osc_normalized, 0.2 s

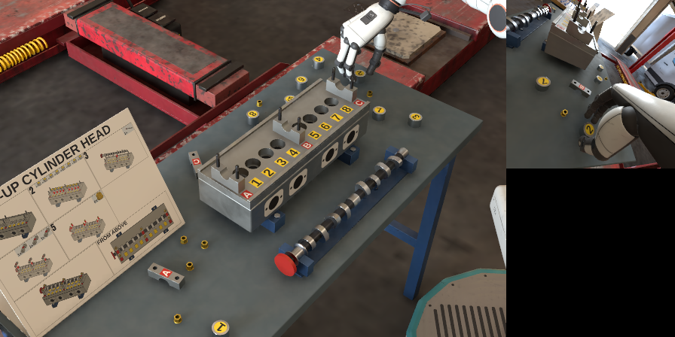R 488 -538 33, 0 1 -100, 88 48 1, 41, tips 22 35 176, 34 99 178, 9 96 178, -14 57 94, -30 55 85. Base. Camera 691 1104 1178, 5 -73 -68, -100 -7 0

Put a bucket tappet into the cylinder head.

[-0.001, 0.000, -0.033, 0.000, 0.000, 0.000, 0.49, -0.006, 0.011, 0.000, 0.000, -0.016, 0.000, 0.000, -0.020, 0.000, 0.000, 0.000, 0.000, 0.000, 0.000, 0.000, 0.000, 0.000, 0.000]
